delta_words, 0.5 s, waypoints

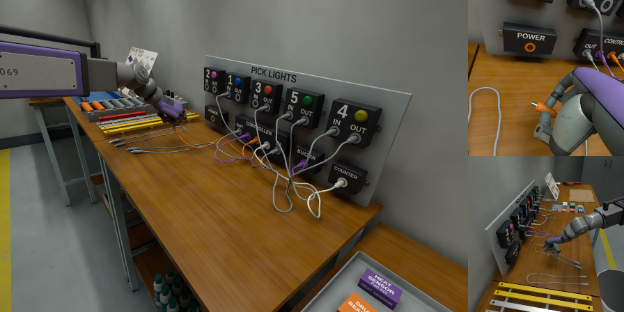R -211 320 856, -12 92 37, 98 6 17, 0, tips 18 37 104, 19 57 102, 7 32 70, -8 29 64, -17 31 56. Base. Camera 390, 3 46 89, 100 -6 0

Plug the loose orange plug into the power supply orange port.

R right 50 down 10 away 50 tipaway 3 cw 36 tipright 3t504525480i505479482m500500500r500499498l501500501 B500500500
